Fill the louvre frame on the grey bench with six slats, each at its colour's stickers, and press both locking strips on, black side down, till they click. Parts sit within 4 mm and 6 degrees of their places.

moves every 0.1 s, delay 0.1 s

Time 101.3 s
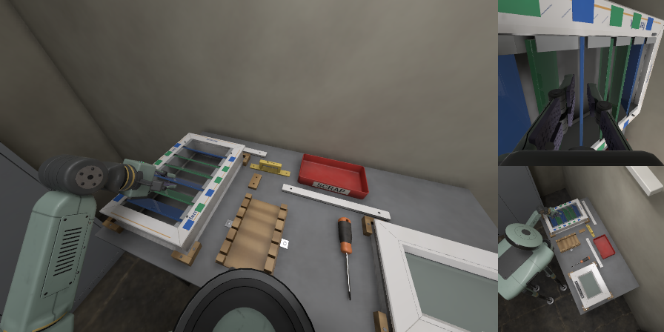C544 R435603340522576561527436572017e416613233 E496544

R495485489
R493476482
R492471478
R497473484498500500524
R505477495496501501500
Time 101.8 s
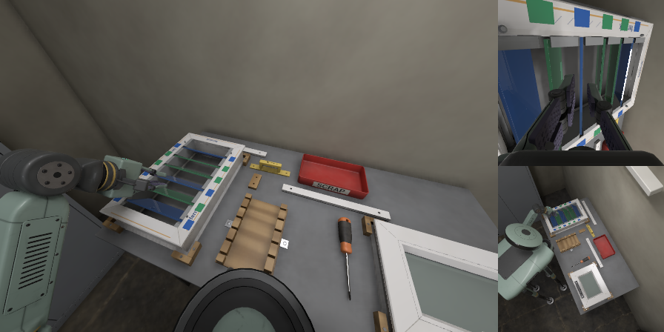C544 R432593332522577560527436572017e415608229 E496544

R516485511493501502500
R526493525491500503500
R532498535489500504500
R535499539489500504500
R535499539489500504500
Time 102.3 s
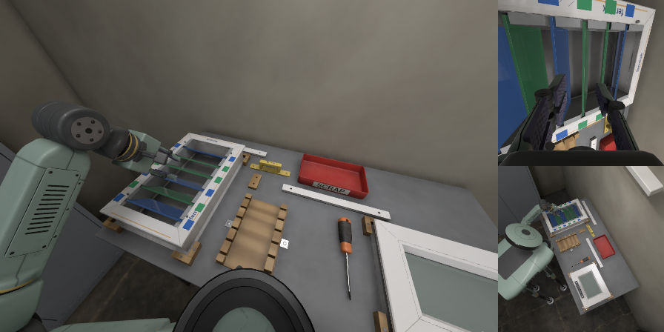C544 R443587342518586548530449580041e409591242 E496544

R536499540489501505500
R536500540489501505500
R537499540489500504500
R536499539489500504500
R536499539489500505500e528459555
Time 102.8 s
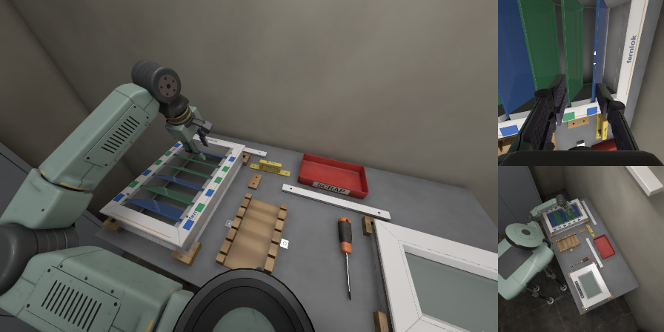C544 R462587363511595528534470589041e412570273 E496544

R535499539489500505500e534460553
R535498539490500506500e540469554
R536500540490500506500
R536501541490500506500
R534506539492500504500
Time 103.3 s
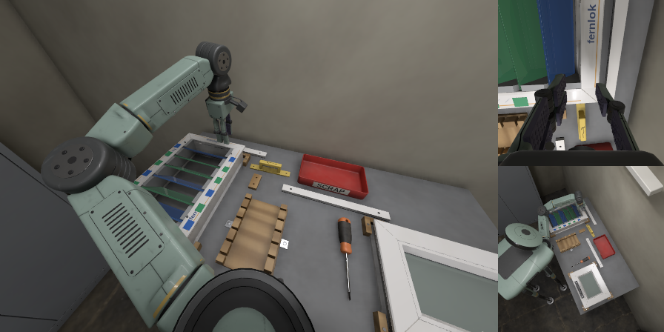C544 R481587383501600508536492593041e432554303 E496544

R533513538495501503500
R527518532498501502500
R521517524
R512512514
R504507506
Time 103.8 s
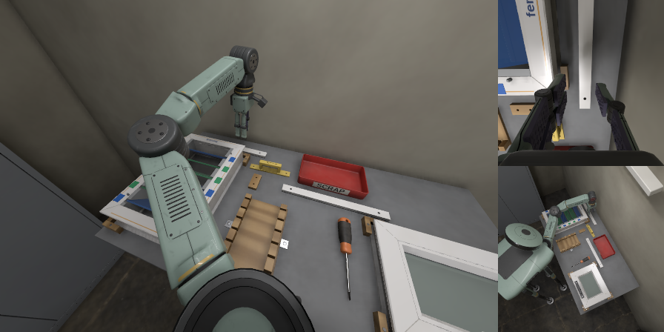C544 R495593399497600501537501593041e454554322 E496544

hold
hold
hold
R489506505500499499494
R478513509499499499500
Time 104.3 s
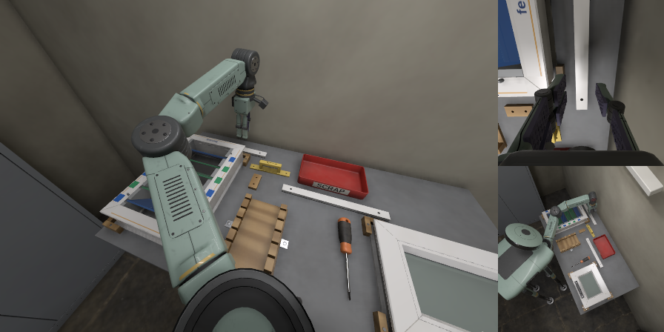C544 R495595401498600501537500593040e454555323 E496544

R468521513499499499500
R466524514499500498500
R472526511
R481527508
R491528504
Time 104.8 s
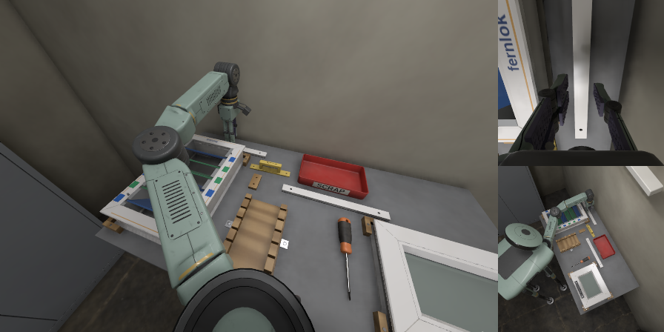C544 R481606406500600499536500593035e452561323 E496544

R496527501
R500523500
R501517500
R500509500
hold
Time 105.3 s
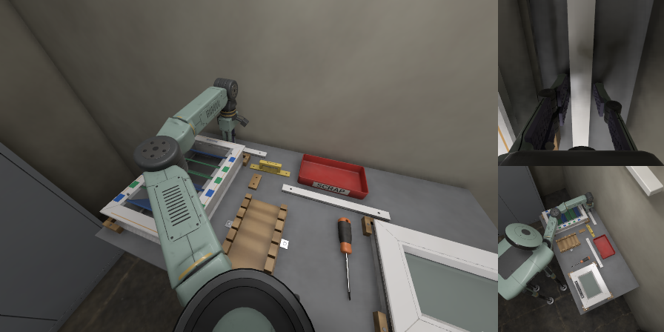C544 R479617407500600500536500593035e450567323 E496544

R500500500
R501500500500500500465
hold
hold
hold
hold
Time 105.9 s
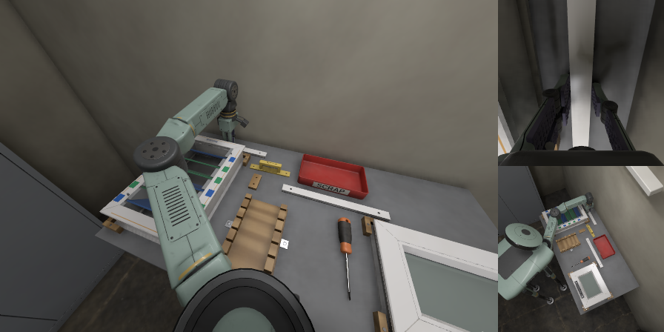C544 R479617407500600500536500593028e450567323 E496544

hold
hold
hold
hold
hold
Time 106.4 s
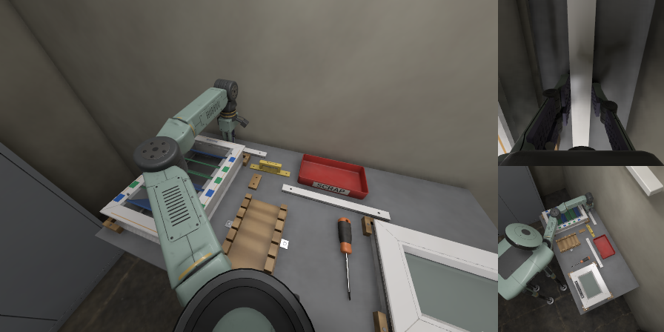C544 R479617407500600500536500593027e450567323 E496544

R500487500
R500473500
R500458500
R500451500
R499447498500498500500
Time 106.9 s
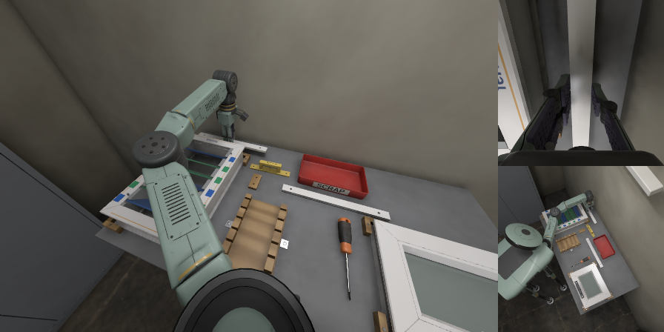C544 R479608407500600500536500593027e451562323 E496544

R498450494500496500500
R497463487500491500500
R495476480500486500500
R493489475500483500500
R492494474499482500500
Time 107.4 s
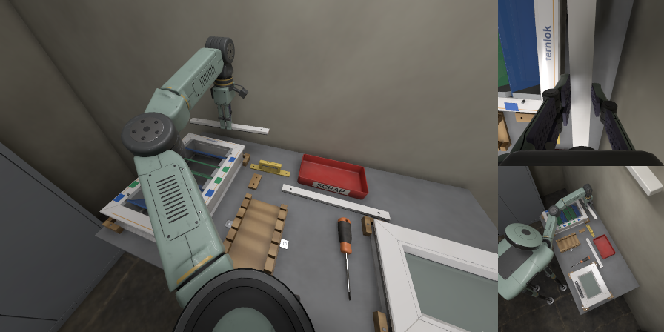C544 R478586402500600500524500597027e451551320 E496544

R492497473499481500500
R492497473499481499500
R492497473500481499500
R493497474500481500500
R493497473499481500500
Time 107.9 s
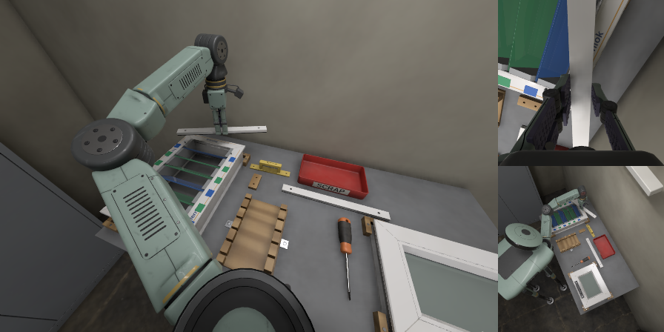C544 R474584388500600501491499600027e439549309 E496544

R493497474499481500500
R492496473499481499500
R492497473500481499500
R492497473499481500500
R493497473499481500500
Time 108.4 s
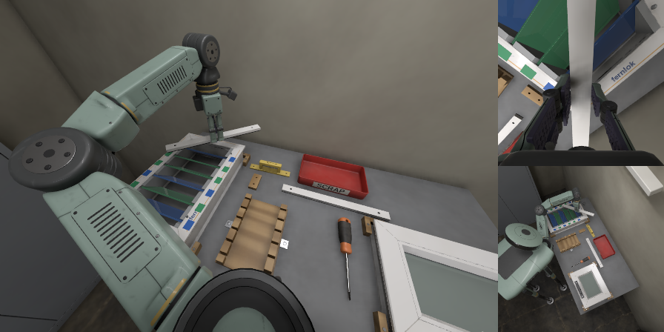C544 R470582374500600501458499591027e430546297 E496544

R493496474499481500500
R492496474500482500500
R493497474500482499500
R493497474500481499500
R493497473499481500500
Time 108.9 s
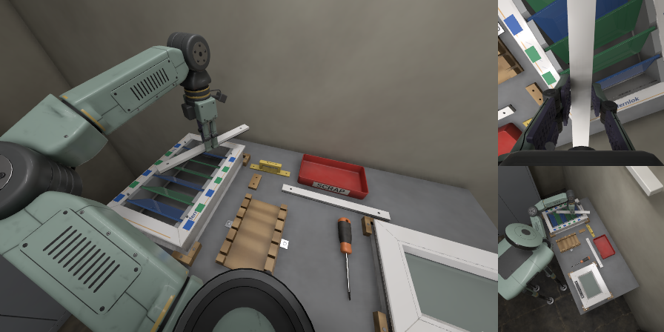C544 R466581360500600501430499571027e424543284 E496544

R493496473499482500500
R493497474499482500500
R493497476499483500500e494497476
R494497480500486500500
R496498486500490500500
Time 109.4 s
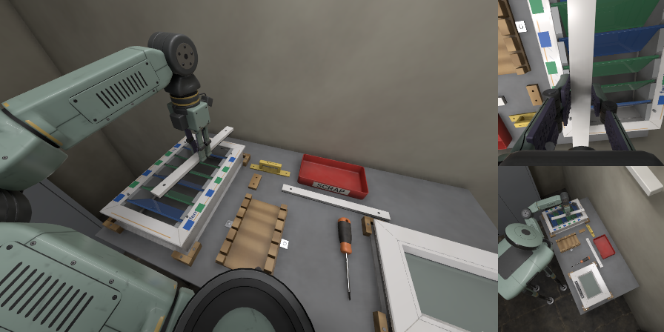C544 R463579347500600500410500544027e420540270 E496544

R498499493499495500500
R499500498499498500500
hold
R500500500
R501501499
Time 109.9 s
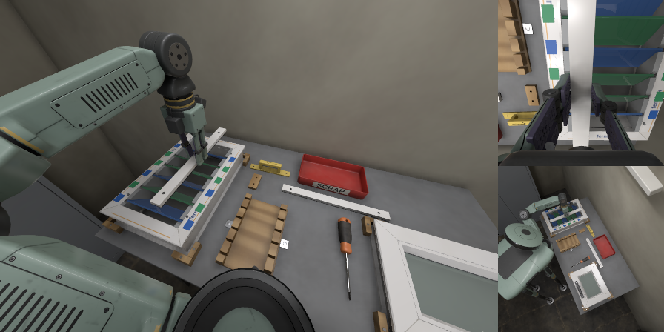C544 R461579343500600500406500535027e420539266 E496544

R508507497
R515515495
R519520493
R518522493
R513518494
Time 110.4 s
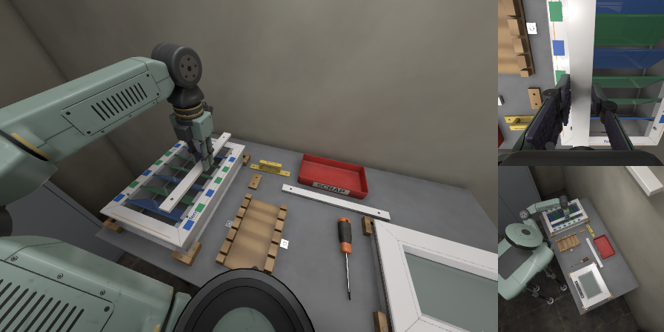C544 R467584341500600500406500535027e419540266 E496544

R508514497
R504512499
R502512500
R500510500
R500508500
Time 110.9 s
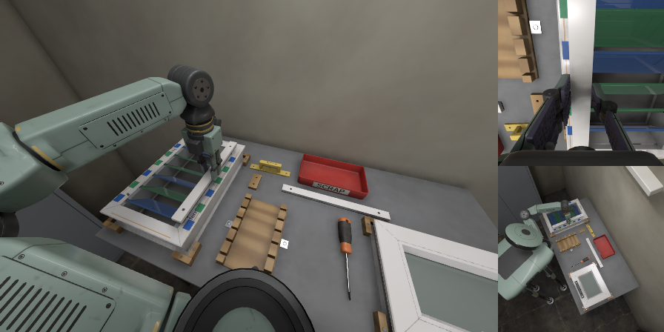C544 R471592339500600500406500535027e418542267 E496544

R500507500
R500507500
R500507500
R500507499
R500505500
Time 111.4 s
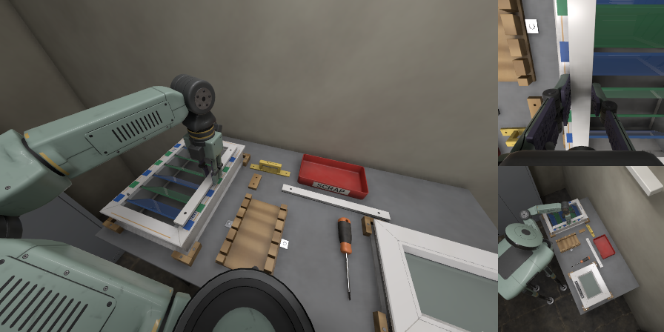C544 R471597339500600500406500535027e418544267 E496544

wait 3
R500502500
R500505500
R500507500
R500510500
R499512500
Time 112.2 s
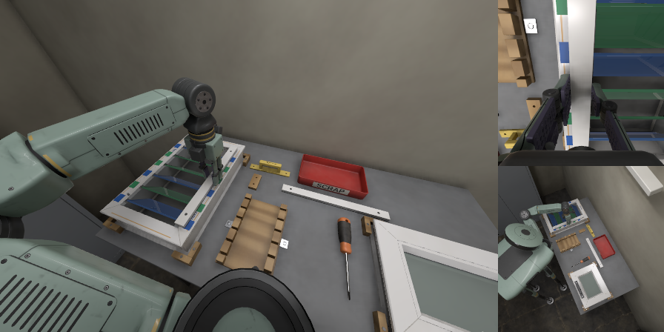C544 R471597340500600500406500535027e417545268 E496544

R499514500
R499516500
R499519500
R499521500
R500502501
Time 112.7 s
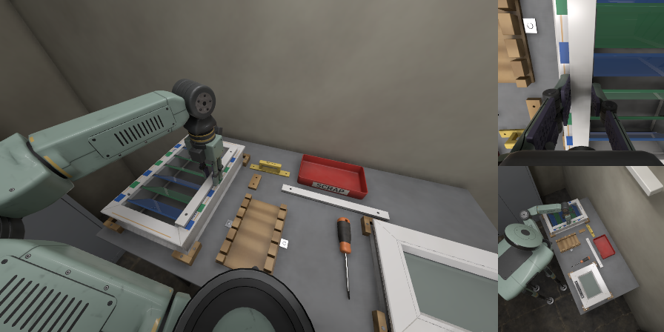C544 R471598340500600501406500535027e417545268 E496544

hold
hold
hold
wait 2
R499499499
R499497499
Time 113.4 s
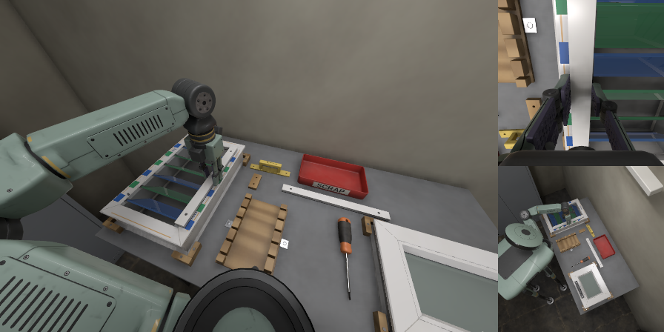C544 R471598340500600500406500535027e417545267 E496544

hold
hold
hold
R500499500500500500500
hold
hold
hold
R500500500
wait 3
R500500500500500500515
hold
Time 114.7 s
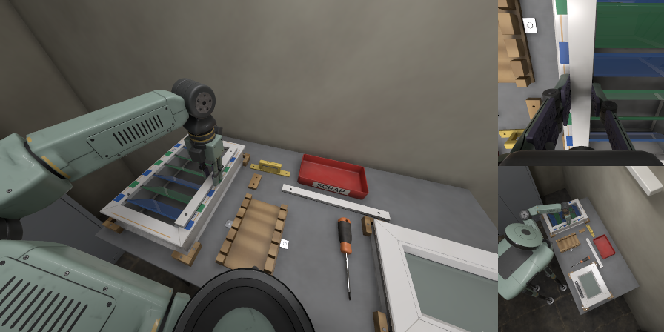C544 R471598339500600500406500535027e417545267 E496544

hold
hold
hold
hold
R500497500
R500484500499500500500
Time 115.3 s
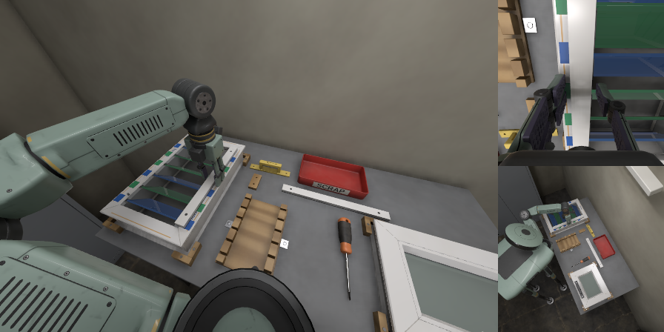C544 R471598339500600500406500535042e417545267 E496544

R502470500
R508465499499503500500
R517470499500508500500
R530482498500513500500
R541493496500517500500
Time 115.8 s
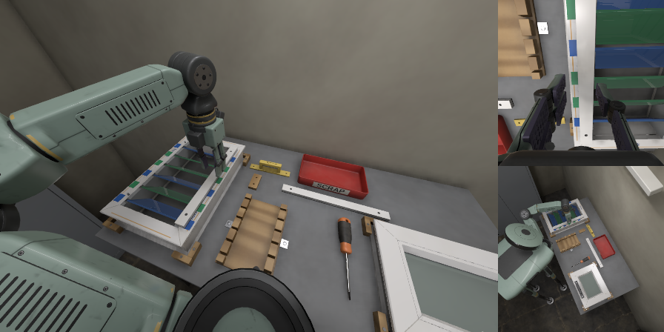C544 R474585339500600500408500540042e420539269 E496544

R547500494500519500500e508507534
R547502494500520500500e508514539
R545503495499520500500e513509538
R547502495500520499500
R547502495500520499500
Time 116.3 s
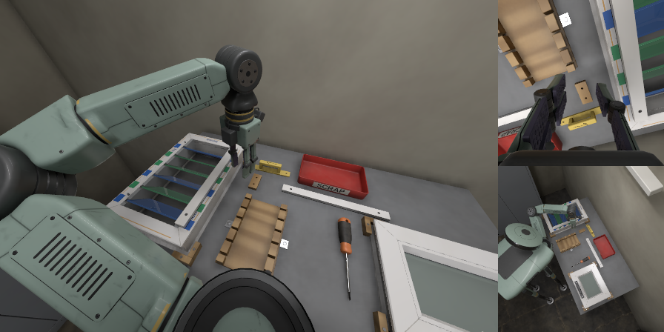C544 R497583337499600499427500568042e426541285 E496544

R547502494500520499500
R546502495500520500500
R546501495500520500500
R547501495500520499500
R546502494500520499500
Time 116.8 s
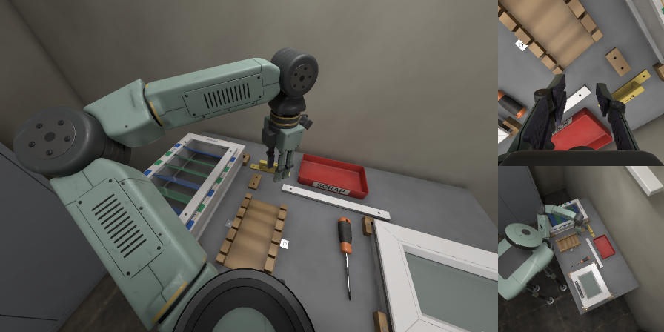C544 R521584334499600500456500590042e439539303 E496544

R547502494500521499500
R548502495500520499500e539510535
R546502495500519500500e541516536
R546502495500520500500e543511530
R545502495500520500500
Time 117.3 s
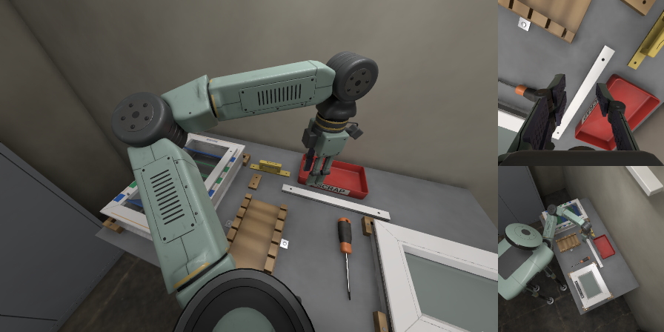C544 R546585331500600499491501600042e459542320 E496544

R547502494500520500500
R548503494501520501500
R548504495501518501500
R549511494501514500500
R548517495501509500500
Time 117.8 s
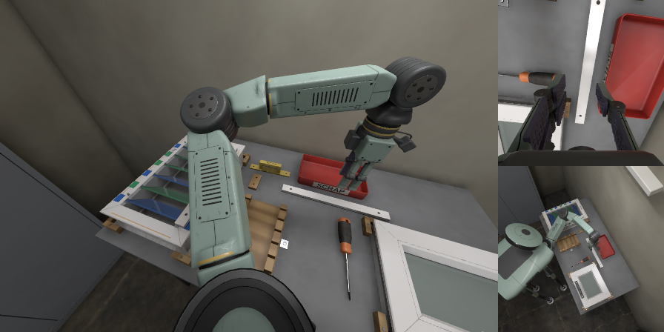C544 R571587328497600500526501596042e484543329 E496544

R539518496500505500500
R526514497
R512508499
hold
hold
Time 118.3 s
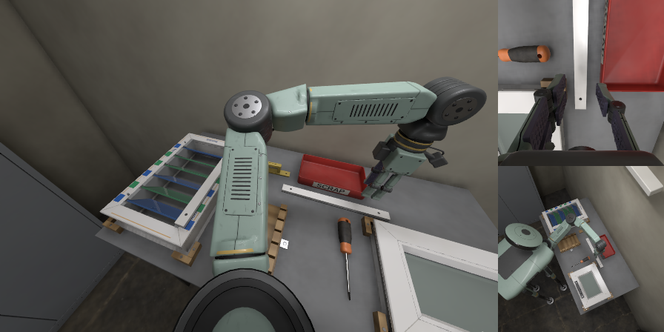C544 R588594326496600500535501594042e501546331 E496544

R498501500
R489506503500499499500
R478512507
R468518511500500498500
R464523512
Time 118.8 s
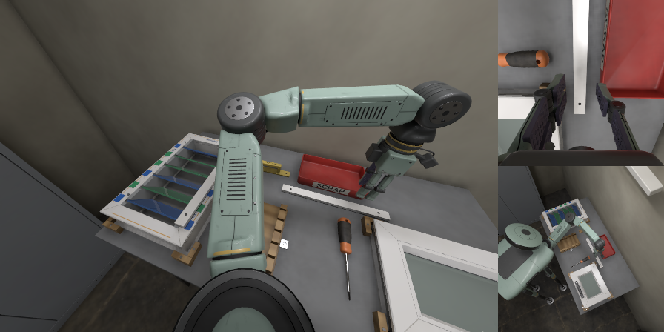C544 R583596327498600500534500594042e495547332 E496544

R469526510500500498500
R479527506
R490528503
R497528501
R500523501
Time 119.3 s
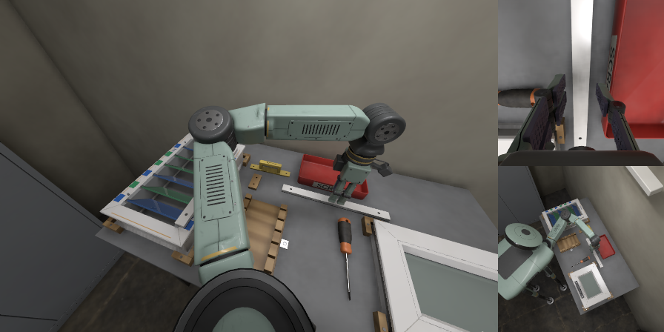C544 R570610331500600500534499594042e480555333 E496544

R500517500
R500509500
hold
R500500500
R500500500500500500460
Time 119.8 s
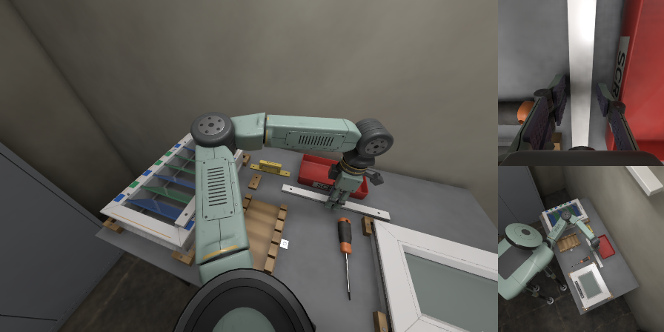C544 R570617332500600500534500594042e480558333 E496544

R500500500500500500460
R500500500500500500460
hold
hold
hold
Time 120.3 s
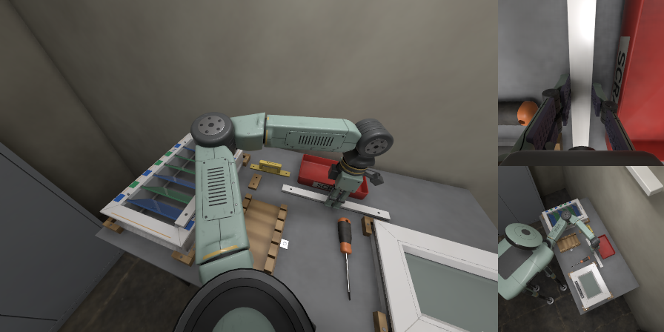C544 R570618331500600500534500594028e480558333 E496544

hold
hold
hold
hold
R500487500
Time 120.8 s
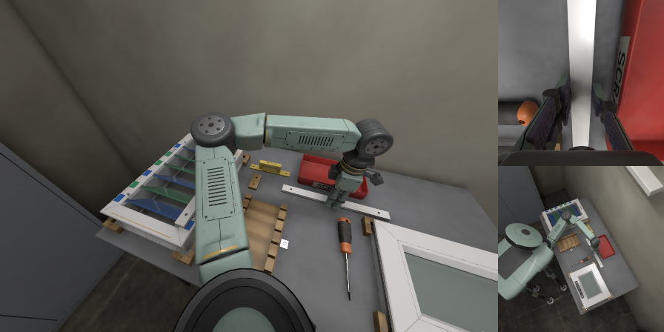C544 R570618331500600500534500594027e480558333 E496544

R500472500
R500458500
R499451500
R496448501500499500500
R490452502500497500500
